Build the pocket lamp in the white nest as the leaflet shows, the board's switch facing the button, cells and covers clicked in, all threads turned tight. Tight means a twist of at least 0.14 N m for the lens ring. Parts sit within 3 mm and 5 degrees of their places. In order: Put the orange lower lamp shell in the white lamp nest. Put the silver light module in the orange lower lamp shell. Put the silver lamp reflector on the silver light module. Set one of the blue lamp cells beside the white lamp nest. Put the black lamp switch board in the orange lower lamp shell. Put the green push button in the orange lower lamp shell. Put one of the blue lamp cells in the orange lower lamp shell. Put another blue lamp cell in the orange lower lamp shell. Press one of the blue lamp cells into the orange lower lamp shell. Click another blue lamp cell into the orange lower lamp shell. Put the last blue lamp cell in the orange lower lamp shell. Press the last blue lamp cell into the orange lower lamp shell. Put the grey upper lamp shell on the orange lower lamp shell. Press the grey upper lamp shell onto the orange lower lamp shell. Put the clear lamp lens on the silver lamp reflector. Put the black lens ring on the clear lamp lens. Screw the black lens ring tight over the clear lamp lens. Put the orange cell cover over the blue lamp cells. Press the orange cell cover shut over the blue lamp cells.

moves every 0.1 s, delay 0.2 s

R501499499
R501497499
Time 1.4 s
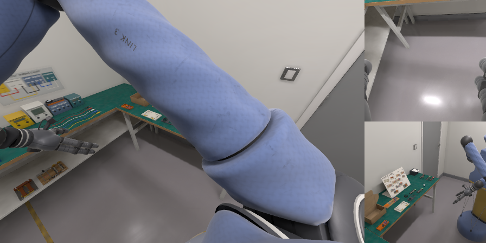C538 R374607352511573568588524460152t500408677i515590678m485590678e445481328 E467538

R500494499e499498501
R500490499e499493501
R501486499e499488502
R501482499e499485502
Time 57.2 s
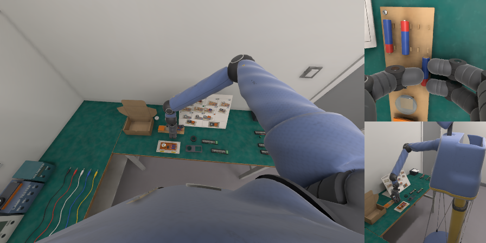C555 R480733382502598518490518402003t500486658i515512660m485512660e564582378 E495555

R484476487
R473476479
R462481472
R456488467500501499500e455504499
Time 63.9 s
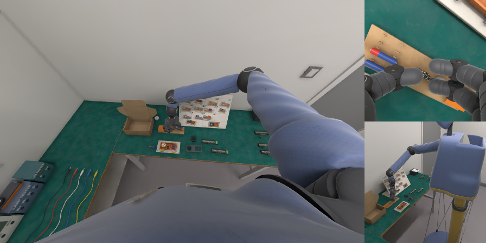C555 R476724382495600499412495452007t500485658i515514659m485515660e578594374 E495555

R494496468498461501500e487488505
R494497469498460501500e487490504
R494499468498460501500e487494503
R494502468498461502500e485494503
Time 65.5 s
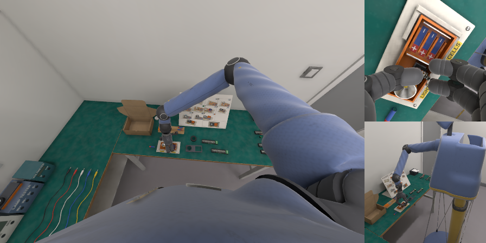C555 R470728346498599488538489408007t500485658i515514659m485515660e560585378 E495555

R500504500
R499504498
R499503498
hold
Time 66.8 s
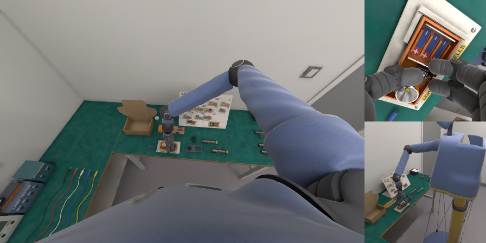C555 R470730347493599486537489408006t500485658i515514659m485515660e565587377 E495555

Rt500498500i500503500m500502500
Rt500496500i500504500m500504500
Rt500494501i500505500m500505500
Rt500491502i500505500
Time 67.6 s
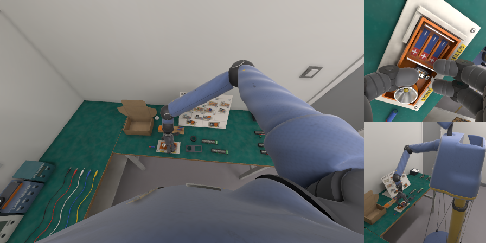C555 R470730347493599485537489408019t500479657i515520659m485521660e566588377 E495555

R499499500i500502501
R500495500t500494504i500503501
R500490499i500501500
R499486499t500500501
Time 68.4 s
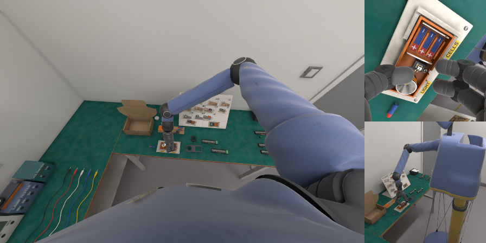C555 R470725346493599485537488408025t500474660i515522660m485521660e566585378 E495555

R508494500501499500500t500504500i500495500m500495500
R519488501501498501500t500504500e521488500
R533487503503497504500t500504500e542485497
R545488504505495506500t500501499i500499499m500499499e559483493
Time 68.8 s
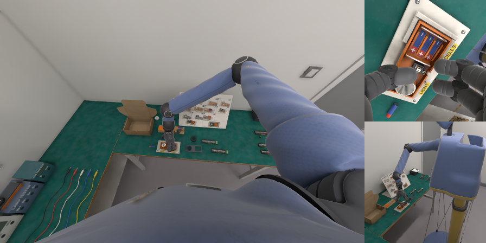C555 R473724347493599485538489408018t500478659i515519660m485519660e568584378 E495555

R549490504508494508500t500506496i500495497m500495497e564479490
R544491504510494510500t500501499i500498499m500498499e567483484
R541492503510495510500t500506497i500494498m500494498e571491477
R538493503511495509500t500498501i500501501m500501501
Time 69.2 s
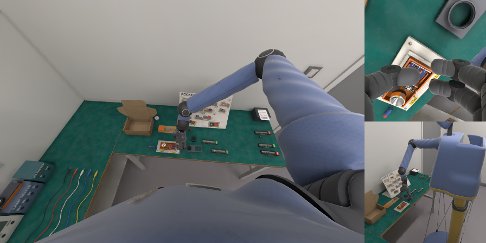C555 R491719349484599494546502411009t500483657i515515658m485515658e590575375 E495555

R536495502513495508500t500498502i500502502m500502502
R534495502513496509500
R535496502514495508500i500502501m500502501
R536496503517495507500e567509449
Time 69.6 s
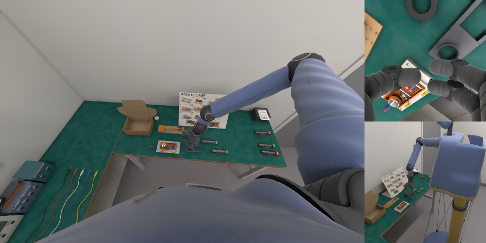C555 R508717351471595510551524417010t500483658i515515659m485515659e619573364 E495555

R537497502518495507500e565510443
R538497502518495506500e561511439
R542499503520495504500e555514436
R544499504522495502500e548512438
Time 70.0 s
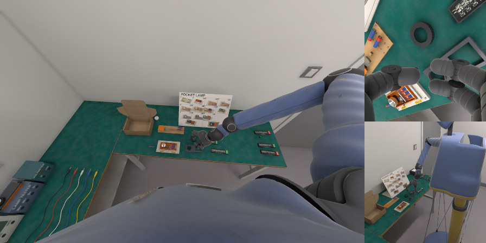C555 R524715353460587529553548430011t500482658i515516660m485516660e647577344 E495555

R550499505522495498500
R556499506523495494500
R557500505520494490500e531505445
R557500506516495487500e527501448
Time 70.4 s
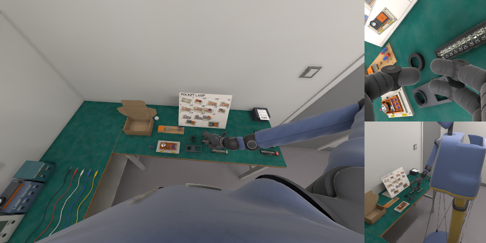C555 R545715357458575551559565452012t500482658i515516660m485516660e668581319 E495555

R556500506512495484500e523496453
R556500506509494483500e519491458
R556499507507494482500e517488461
R557499507502494481500e516481465
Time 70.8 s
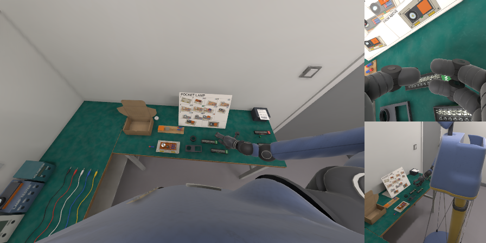C555 R567715360467571562574561470012t500482658i515516660m485516660e680580297 E495555

R558499508496493481500
R554499509491492482500
R552500508487492483500
R549501508484493486500
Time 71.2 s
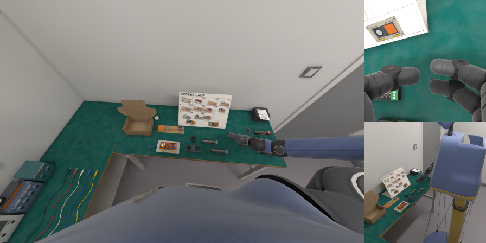C555 R597715364482578560592535482012t500482658i515516660m485516660e687572281 E495555

R548502508482493488500
R550505508480492489500
R555508509478491490500e493497526
R557510510478491492500e490499534
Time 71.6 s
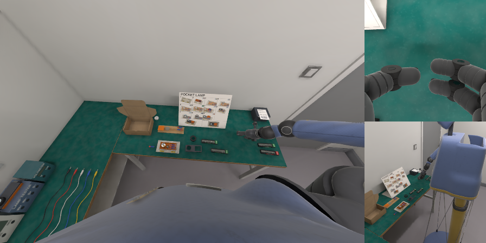C555 R620717367493592539599512489012t500482658i515516660m485516660e689565277 E495555

R558511511480491495500e488502536
R554511509483492497500
R549511507488493498500
R538511505493495498500
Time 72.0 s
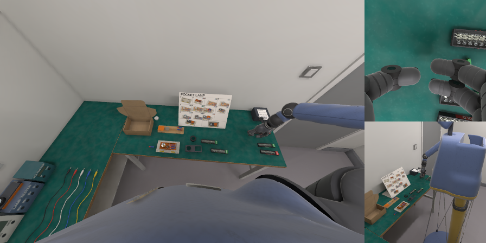C555 R642722370498599513600502500012t500482658i515516660m485516660e686564287 E495555

R527512504497497498500
R516509502499498499500
R506503500
R500499499500500499500
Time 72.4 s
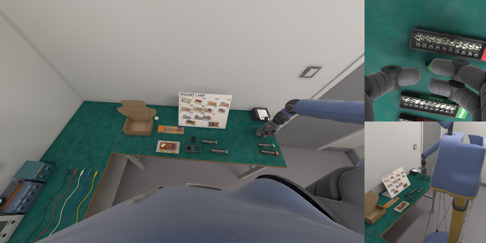C555 R661729372499600501600501509012t500482658i515516660m485516660e682567294 E495555

hold
hold
hold
R499498500
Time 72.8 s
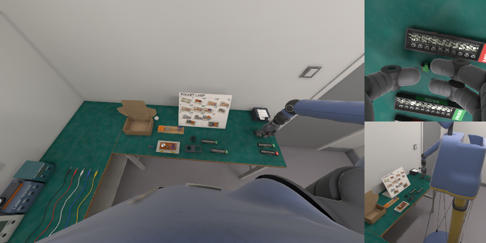C555 R662730373499600500600501509012t500482658i515516660m485516660e682567295 E495555

R499498500500501499500
hold
hold
hold
hold
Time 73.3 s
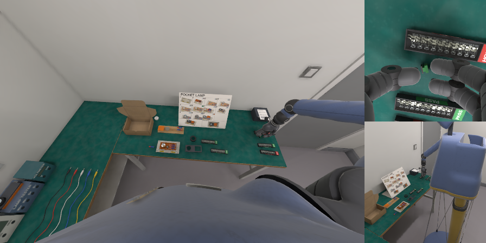C555 R662730373500600500600500509012t500482658i515516660m485516660e682567295 E495555

hold
R499497498
hold
R499498499
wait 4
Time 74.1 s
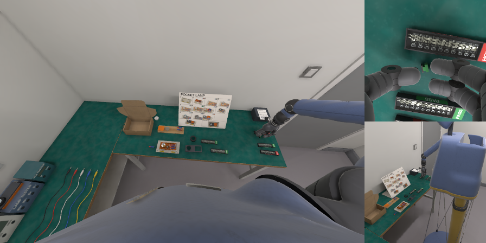C555 R662729373500600500600500509012t500482658i515516660m485516660e682567295 E495555

hold
R500502496499500500500
R500505493499501500500
R499506493
R499506495
R499505497
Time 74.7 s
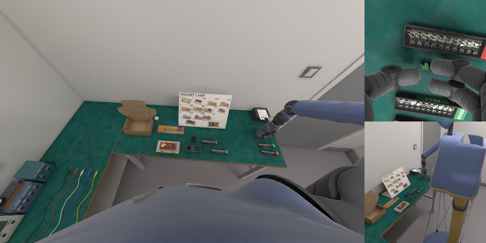C555 R662731371500600499600500508012t500482658i515516660m485516660e682568295 E495555

R499503498
R499501499
R499500499
hold
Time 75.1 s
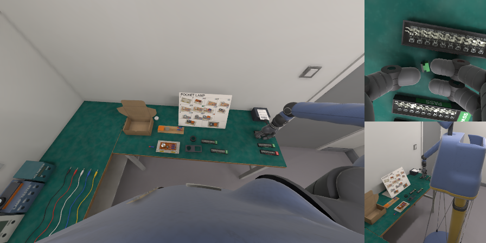C555 R662734370500600499600500508012t500482658i515516660m485516660e681569296 E495555

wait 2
Rt500506500i500495500m500495500
hold
Ri500495500m500495500
Rt500504500i500495500m500495500
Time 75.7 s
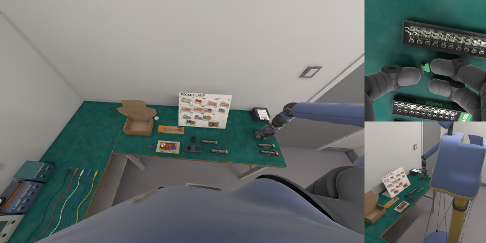C555 R662734370500600499600500508010t500483659i515515660m485515660e681569296 E495555

Rt500499500i500500499m500495500
R499499499t500501498i500498498m500500499
hold
Rt500503498i500497499m500500499
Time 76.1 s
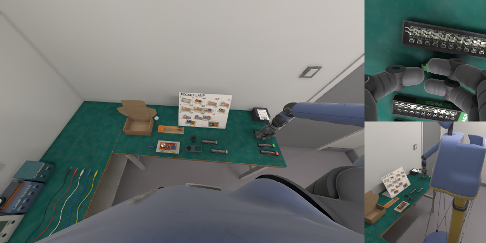C555 R662734370500600499600500508002t500487659i515512661m485510660e681569296 E495555

Rt500503499
Rm500499500
Ri500496499
R498493499500501500500t500502499
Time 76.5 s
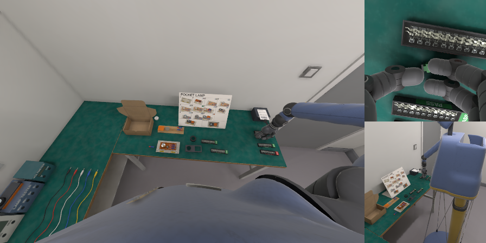C555 R662734370500600499600500508001t500487658i515513660m485509659e681569296 E495555

R494484498
R483478497500503500500
R468476495500507500500e501493500
R454478494500509500500e499495504
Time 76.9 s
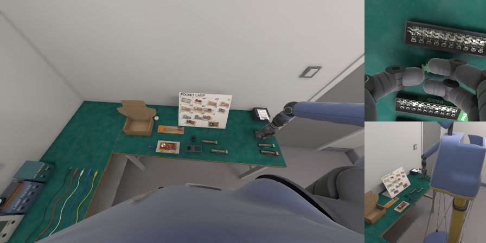C555 R661731370500600500600500507001t500487659i515513661m485509659e682568294 E495555

R446483492500511500500e497499508
R442488491500513500500
R441492491499515500500
R440496492499516500500
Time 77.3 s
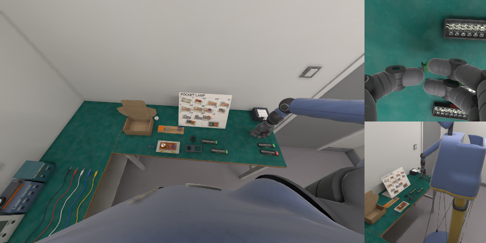C555 R643722368500600500600500493001t500487659i515513661m485509659e683565295 E495555

R440498492499516500500
R440499491500517500500e485509528
R440499491500519500500e483510530
R440498491500519501500e481512530
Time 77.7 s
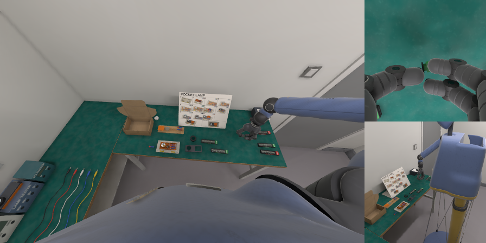C555 R617720364501600500595499470001t500487659i515513661m485509659e678569304 E495555

R440499491500520501500
R441499491500520500500
R440499491499520500500
R440498491499521501500e469515535
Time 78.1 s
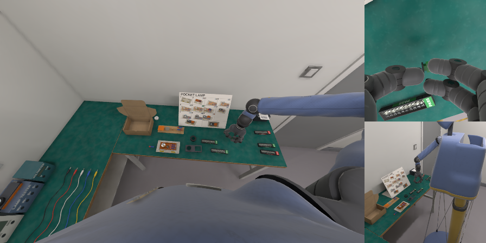C555 R590720360500600500582500443001t500487659i515513661m485509659e670574318 E495555

R440498492500521500500
R441498492500521500500
R440499491500521500500
R440499490500521500500e458519533
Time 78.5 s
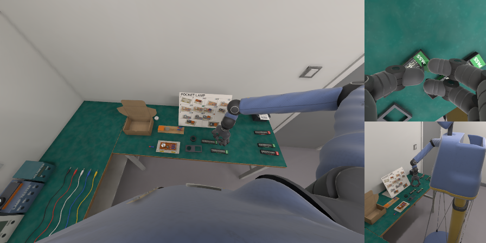C555 R567721357500600500564500423001t500487659i515513661m485509659e655581334 E495555

R440499491500521500500e454517533
R440499492500520500500
R441499491500520500500
R441498490500519500500
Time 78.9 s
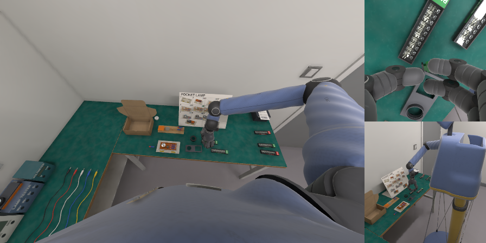C555 R538720353500600500532500405001t500487659i515513661m485509659e636590349 E495555

R441498491500518500500e447516523
R440499492500517500500e443514522
R440500491500516500500
R441500491500515500500
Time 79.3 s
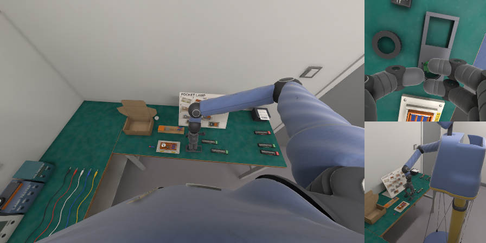C555 R512721349500600500503500400001t500487659i515513661m485509659e612598361 E495555

R443501491500514500500e443508514
R445503491501512500500e437487521
R451505493501510500500e440480519
R460506495500507500500e456493509
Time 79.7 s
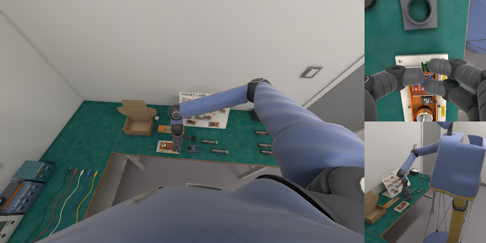C555 R486721346500600500480500402001t500487659i515513661m485509659e586604368 E495555

R471508495500505501500e474507500
R482508496500503501500
R492503498
hold
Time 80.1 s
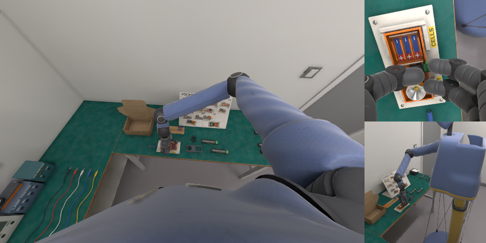C555 R469725343500600500468500405001t500487659i515513661m485509659e565601373 E495555

hold
hold
hold
hold
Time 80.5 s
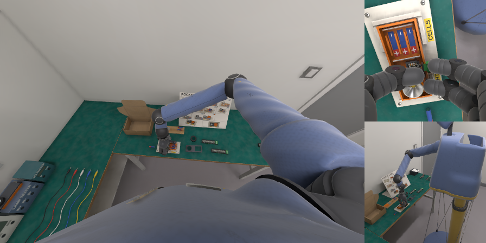C555 R467726343500600500467500406001t500487659i515513661m485509659e563602373 E495555

R500500499
hold
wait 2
R498501500497498498500i500495497
R497503501494496496500t500504499i500493496m500498500e484489505
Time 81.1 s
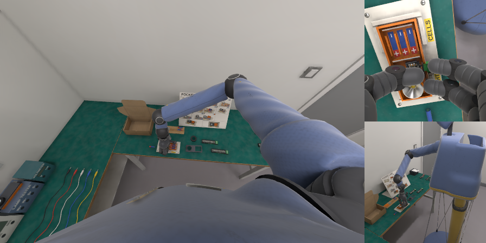C555 R467726343500600500467500406001t500487659i515513661m485509659e563602373 E495555

R497503500496497497500t500504498m500498499e483485506
R498502500i500493496m500498499e491489504
Rt500505497e497495502
hold
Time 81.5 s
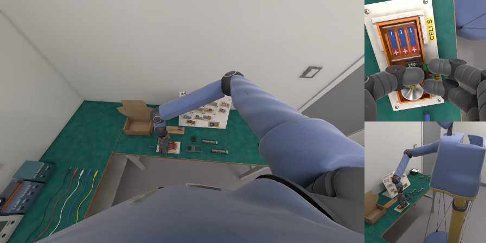C555 R466728343503600495471496404000t500487659i515512661m485507659e558599374 E495555

Rm500499500
hold
hold
R498499499500499500500
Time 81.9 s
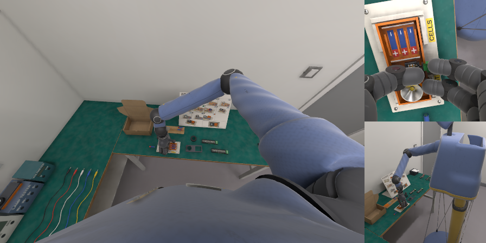C555 R467728343503600495471496404000t500487659i515512661m485506658e557597375 E495555

R498499498499497499500
R499500499
hold
hold
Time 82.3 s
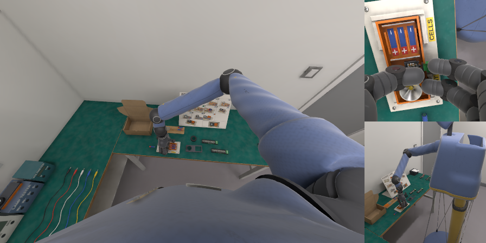C555 R466728343504600494473495404000t500487659i515512661m485506658e557597375 E495555

R499499498
hold
R499500499
hold
hold
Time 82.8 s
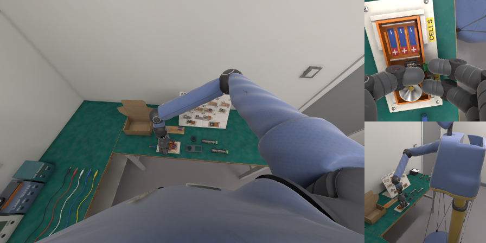C555 R466728343504600494473495404000t500487659i515512661m485506658e556597375 E495555

hold
hold
R500500499
hold
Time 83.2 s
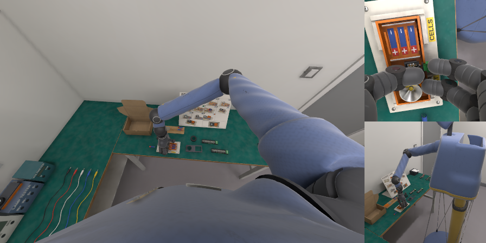C555 R466728343504600494473495404000t500487659i515512661m485506658e556597375 E495555

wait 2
R499500499
hold
R499501499
Rt500503499i500494497
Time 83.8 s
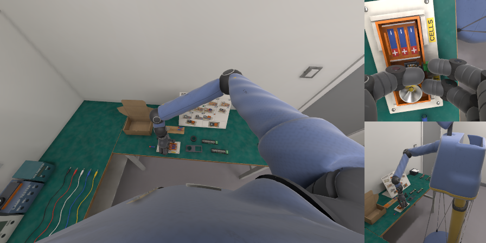C555 R466729343504600494473495404000t500487659i515512661m485506658e556597375 E495555

R499500499t500501500i500498499
Rt500499500i500501500m500501500
Rt500498500i500503500m500503500
Rt500496499i500504500m500504500
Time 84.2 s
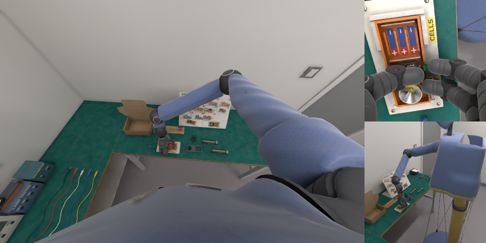C555 R466729343504600494473495404000t500487660i515512661m485506658e556598375 E495555

Ri500503500m500507501
Rt500498499i500501499
Rm500505501
hold
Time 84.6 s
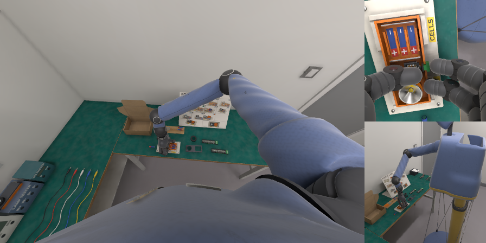C555 R466729343504600494473495404005t500484659i515515661m485509658e556598375 E495555

hold
hold
R498490499t500499500i500501500m500502500
R495480500501499501500
